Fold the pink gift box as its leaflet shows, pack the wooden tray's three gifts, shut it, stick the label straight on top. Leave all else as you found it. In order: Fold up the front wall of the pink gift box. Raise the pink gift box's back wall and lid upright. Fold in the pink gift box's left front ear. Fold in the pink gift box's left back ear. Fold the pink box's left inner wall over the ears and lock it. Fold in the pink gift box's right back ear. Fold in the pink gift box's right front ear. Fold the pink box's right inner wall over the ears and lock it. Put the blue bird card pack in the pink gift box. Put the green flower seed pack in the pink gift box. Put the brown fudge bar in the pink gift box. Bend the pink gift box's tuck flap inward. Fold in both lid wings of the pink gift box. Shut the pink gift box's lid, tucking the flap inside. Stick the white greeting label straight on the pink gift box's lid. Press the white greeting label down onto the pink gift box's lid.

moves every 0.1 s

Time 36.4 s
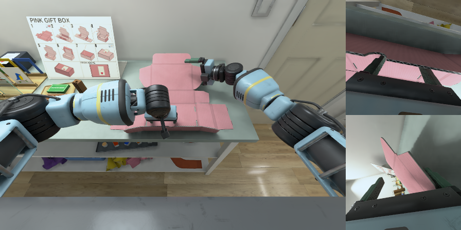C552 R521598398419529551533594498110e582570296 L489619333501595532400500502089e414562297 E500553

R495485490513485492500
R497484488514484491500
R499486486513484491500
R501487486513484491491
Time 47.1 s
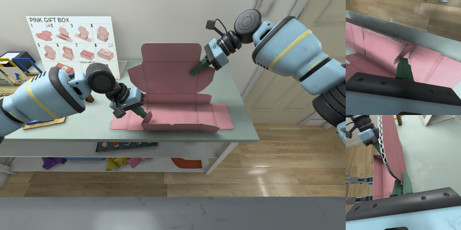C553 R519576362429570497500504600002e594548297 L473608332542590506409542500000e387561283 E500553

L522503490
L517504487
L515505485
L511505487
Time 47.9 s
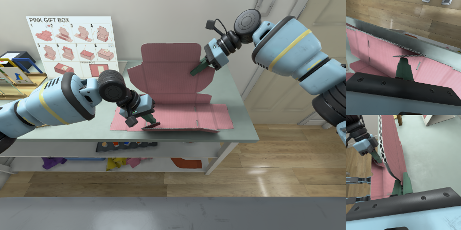C553 R519576362429570497500504600002e593548297 L480609327542590506409542500000e390563285 E500553

L466496520
L459499522
L457504525
L459506530501499498500
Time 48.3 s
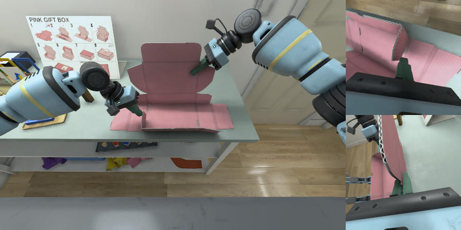C553 R519576362429570497500504600002e593548297 L464608336542590506409543500000e383560281 E500553

L463504536503498496500
L468502540505498495500
L471500544506497494500e502500501
L478500544505497494500e510500508
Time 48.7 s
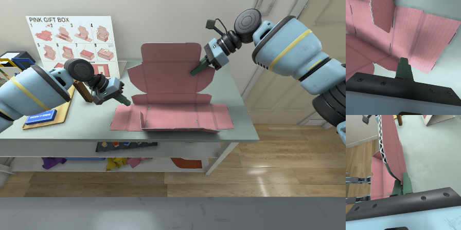C553 R519576362429570497500504600002e593548297 L449609353549586513413549500000e382561279 E500553

L491500542e521500517
L503502534502499497500e523502518
L512502522502499494500
L517502511502498490500
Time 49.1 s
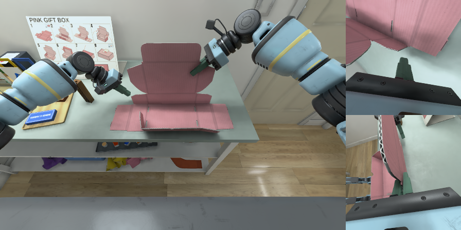C553 R519576362429570497500504600002e593548297 L448610367555582517417555500000e390562285 E500553

L522503503502498487500
L521502498503498487500
L514501495502499491500
L505500490501499495500
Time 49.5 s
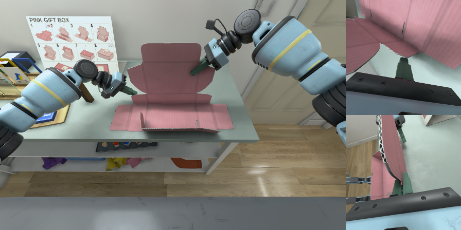C553 R519576362429570497500504600002e593548297 L456610366567571521427568500000e391568283 E500553

L501501484
L499501479
L502501475
L509501473500500500500
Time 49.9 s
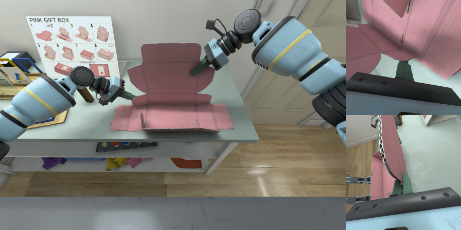C553 R519576362429570497500504600002e593548297 L457610358568570521428570500000e384569277 E500553

L517501473501499501500e487498488
L525501477502498500500e491498492
L531501484504496500500
L534501493505495500500
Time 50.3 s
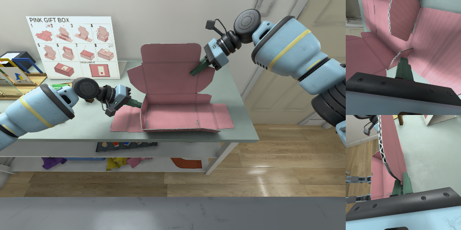C553 R519576362429570496499504600002e593548297 L466610348567569527428569500000e380569274 E500553

L535500503505495500500
L530500509505495500500
L522500512504496500500
L516501515503498500500
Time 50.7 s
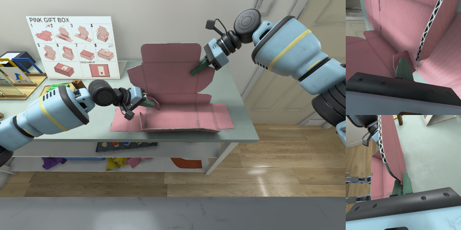C553 R519576362429570497500504600002e593548297 L479610350565567536428570500000e386571278 E500553

L513501519
L509501516
L504500509
L497500498
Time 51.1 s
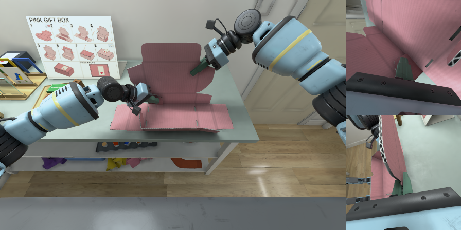C553 R519576363429570498501504600002e593548297 L483610356565567537428569500000e391572282 E500553

L490500488499500500500
L480501481497502500500
L469501480495504500500e474491482
L463499483493506502500
